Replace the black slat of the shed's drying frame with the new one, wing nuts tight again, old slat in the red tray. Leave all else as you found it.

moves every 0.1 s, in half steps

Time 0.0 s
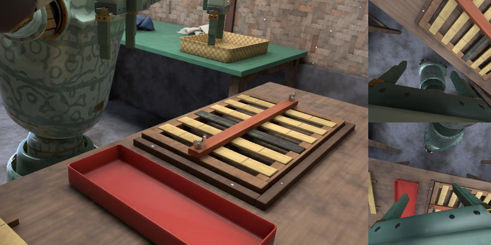C524 R468543437500600500526500597110e440513376 L526550520500600499474499403110e517503592

hold
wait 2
Re494494499 Le500496500
R500502500e490490500 L500502500e497494500
Re487486499 Le496492501
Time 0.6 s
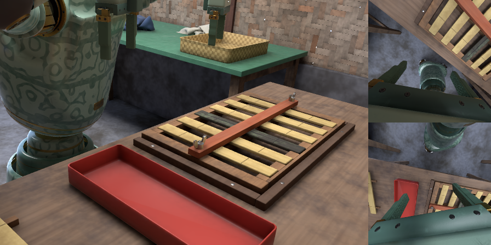C524 R469543437500600500526500597110e439512376 L527550520500600499474499403110e517502592

Re488486501 Le496492501
Re488486501 Le496490501
Re486482501 Le494488502
R497500500e484480502 Le493486500
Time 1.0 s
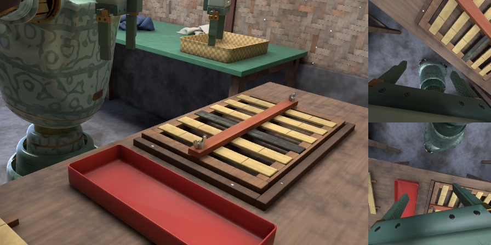C524 R469543437500600500526500597110e436508376 L527550520500600499474499403110e516499592

Re484476502 Le492486499
Re484476502 Le493486500
Re487480502 Le493486500
Re490482503 Le491488501
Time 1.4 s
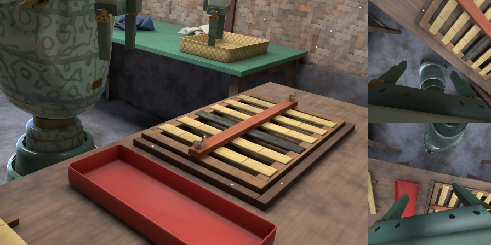C524 R469543437500600500526500597110e433503376 L527550520500600500474499404110e514496592

R498498501e487478502 Le492486499
Re487474502 Le492484499
Re488478504 Le492484499
Re488478504 Le492484499
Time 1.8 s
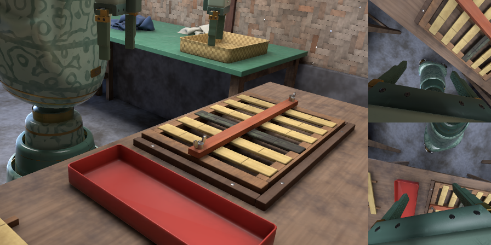C524 R469543437500600500526500597110e430499377 L526550520500600499474499404110e512493591

R498498501e488474504 L498498501e492484499
Re490476503 L498498501e492486499
Re491478504 Le492486499
Re492484503 L500498500e493488497
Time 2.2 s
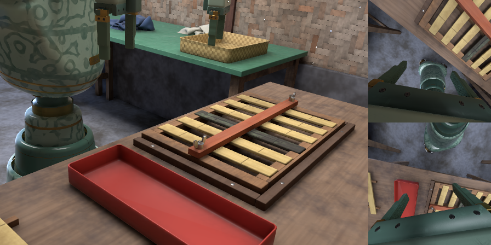C524 R469543437500600500526500597110e428494377 L526550520500600499474499404110e511490591

R497498500 Le496492498
R497496500 L498498501
hold
hold
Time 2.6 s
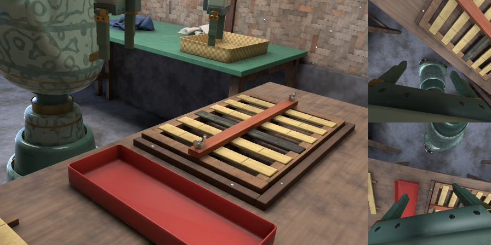C524 R468543437500600500526500597110e427492378 L526550520500600499474499404110e510489591

R498498501
hold
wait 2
B501501496
B505505485
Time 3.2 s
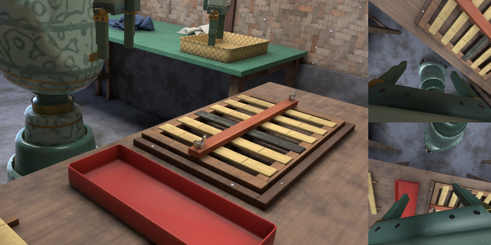C524 R468543437500600500527500596110e427492378 L527550519500600499473499404110e511489591

B511510470
B516515458
B520519446
B523521438
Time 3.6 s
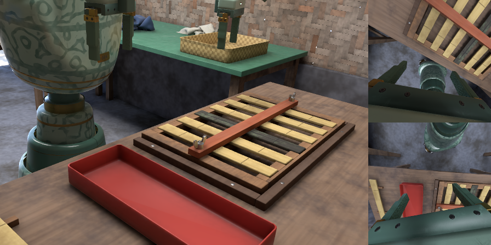C524 R466543433500600500540500592110e418492380 L535550506500600499460499409110e527489581

B525521435
B525521435
B523521438
B520518446
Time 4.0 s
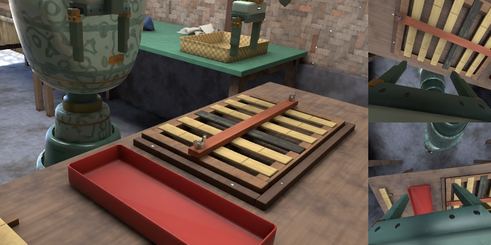C524 R462543428500600500557500582110e404492385 L544550487500600499443499418110e550489561

B517515455
B511511469
B506506483
hold
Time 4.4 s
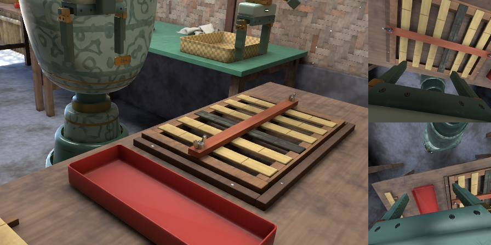C524 R459543426500600500563500577110e397492388 L546550478500600499437499423110e560489550

hold
hold
hold
R509504499500522500460 L506504505500518500460
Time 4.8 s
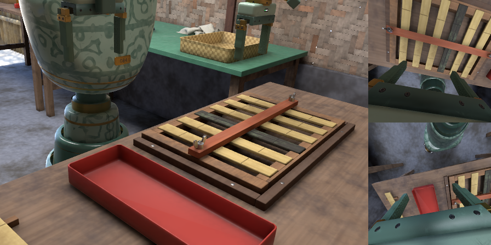C524 R459543426500600500563500578110e397492388 L546550478500600499437499423110e560489550

R518510497500546500460 L513508511500540500460
R531518495500570500460 L522512514500562500460
R540522494500588500478 L527516517500578500478
R544524493499600498500 L532518521500588500500
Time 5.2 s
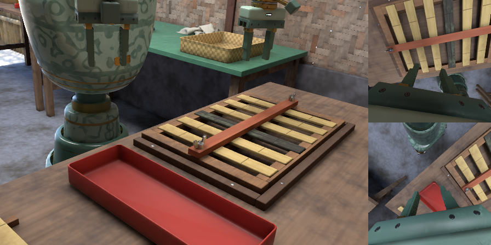C524 R466546425500600501592500539052e403496388 L550552481500600499410499456052e560493553

R547526493499606498500 L534520523500596500500
R547526493499608498500 L534520523500600500500
R546526492499610498500 L535520522500600500500
R546528492499610498500 L535520522500600500500
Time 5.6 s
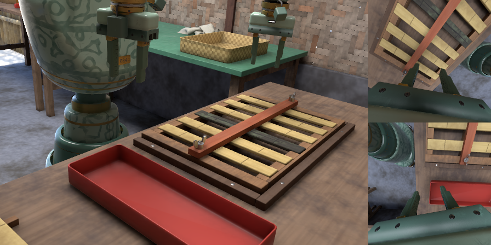C524 R477553423500600500587500451052e412503389 L559558486499600500407499536052e560501558

R546528492500608500500 L534522523500598500500
R547526493499608498500e538546515 L534522523500600500500
R546526492499608498500 L534520523500600500500
R546526492499610498500e536532516 L534520523499600498500
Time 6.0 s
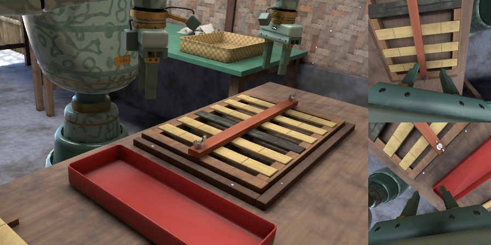C524 R486558422500600500534500406052e420513392 L566562491499600500448499585052e559508562

R546526492499608498500e537516513 L534520523499598498500
R547526493499608498500e538508512 L536520523500600500500
R547526493499608498500e538504512 L535520522500600500500
R546526492499608498500e537506513 L532520521500598500500
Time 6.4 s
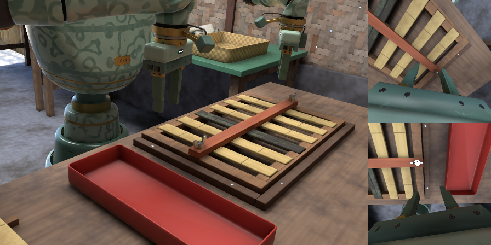C524 R497564420500600500454500411052e429515395 L573566495499600500520500598052e558513566

R546526492499608498500e538506515 L534520523500598500500
R547526493499608498500e537506518 L534520523498600501500
R547524493499606498500e537506518 L532520521498598501500
R544524493499602498500e537504518 L531518519497592500500
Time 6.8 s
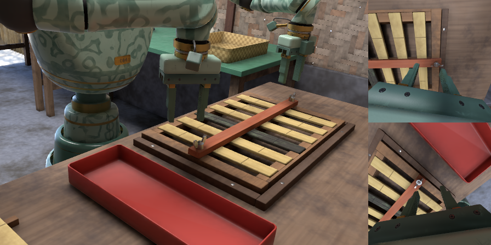C524 R508571418500600500402500482052e437517398 L582572501499600500586501552052e556518568

R539522492499592498500e533506518 L527516517499582498500
R531518495499574498500e526502516 L522512516499566498500
R522512496500554500500e520500510 L514510512500548500500
R510504497500528500500 L506504505500524500500
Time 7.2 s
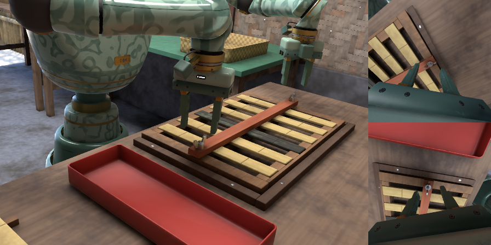C524 R514574417500600500404500529052e443517402 L586574503500600500599500512052e555521569

R502502499499510498500
L500498500
R498498501
L500498500500500500500
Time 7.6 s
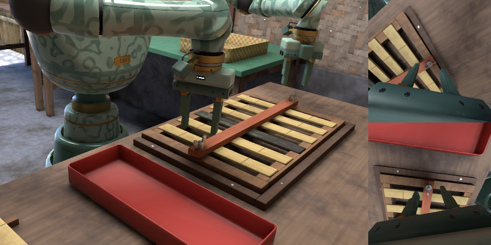C524 R515574417500600500406500533052e443517402 L586574504500600500600500509052e555521569

hold
hold
L498500501
hold
hold
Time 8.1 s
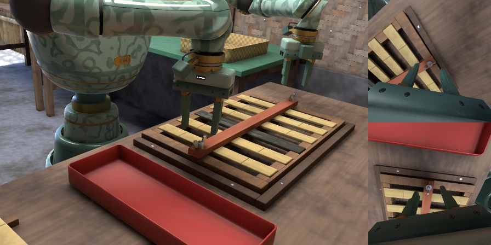C524 R515574417500600500406500533052e443517402 L586574503500600500600500509052e555521569

R504516502 L500522500500512500500
R507534503 L500544500500526500500
R505540504 L502548499500530500500
R501534502 L502538499499524498500e471558484
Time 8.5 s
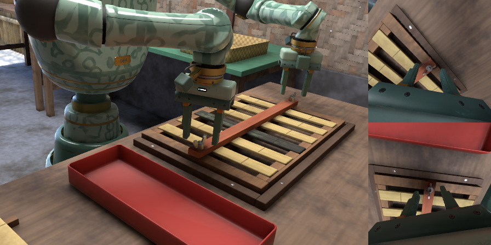C524 R516581417500600500406500533052e444521404 L587583503500600500600500492052e553525567

R498520501500500500500 L498522501e471558487
L496510505500502500500e484528494
R500500500 Le497506500
hold
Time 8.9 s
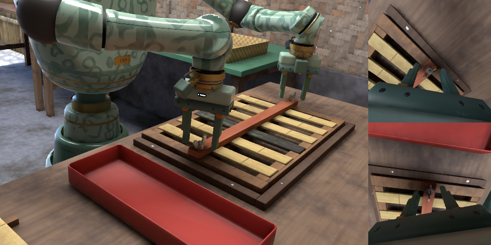C524 R516583417500600500406500533052e444522404 L586585504500600500599500489052e549533566

R498500501500500500460 L500498500500500500460
R498498501500498500460 L500498500500498500460
R498498501500496500460 L498498501500496500463
R500498500500486500484 L500498503500486500500
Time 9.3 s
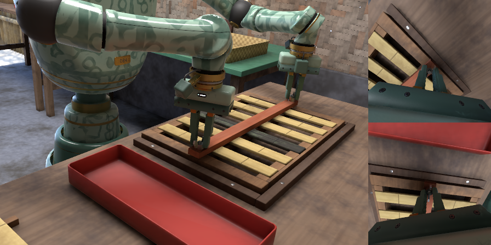C524 R516583417500600500405500530016e444522404 L586585503500600500600500491016e549533566

R500498500500472500500 L500498503500470500500
R500498500500446500500 L500498500502434499500
R500498500500422500500 L500498500502400499500
R500498500500410500500 L501498502502384499500
